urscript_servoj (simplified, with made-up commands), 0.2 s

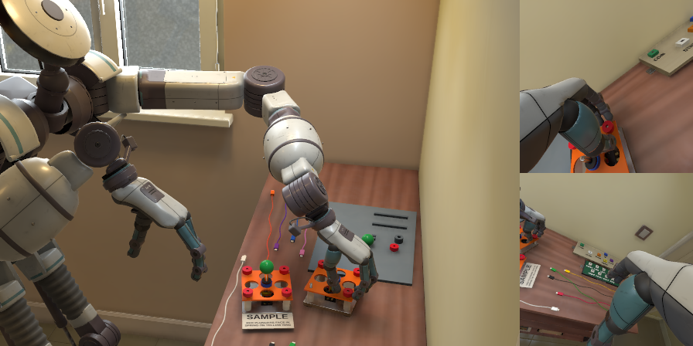R joints 83 65 -30 126 -113 98 -135, 618 -331 319, 0 0 -100, 100 0 0, 119, tips 21 -14 152, 30 130 154, 6 130 155. L joints 116 29 -103 88 54 -65 78, 873 52 72, 0 -1 -100, -99 -12 0, 28, tips 21 -34 153, 34 -82 155, 9 -83 154. Torso joints 466. Base. Camera 1216 -1279 1059, -35 82 -45, 92 40 1
right: servoj([1.4408, 1.1403, -0.5199, 2.1965, -1.9662, 1.7109, -2.3563])
right: rq_move(0)
right: set_thumb([0.021, -0.014, 0.152])
right: set_index([0.030, 0.130, 0.154])
right: set_middle([0.006, 0.130, 0.155])
left: servoj([2.0164, 0.5011, -1.8002, 1.5330, 0.9461, -1.1369, 1.3647])
left: rq_move(194)
left: set_thumb([0.021, -0.034, 0.153])
left: set_index([0.034, -0.082, 0.155])
left: set_middle([0.009, -0.083, 0.154])
set_torso([0.466])
set_base([0.000, 0.000, 0.0000])

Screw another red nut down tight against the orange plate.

right: servoj([1.4433, 1.1402, -0.5183, 2.1956, -1.9646, 1.7115, -2.3570])
left: servoj([2.0161, 0.4014, -1.7974, 1.4655, 0.9488, -1.4103, 1.7150])
left: set_thumb([0.022, -0.033, 0.154])
left: set_index([0.034, -0.083, 0.155])
set_torso([0.465])
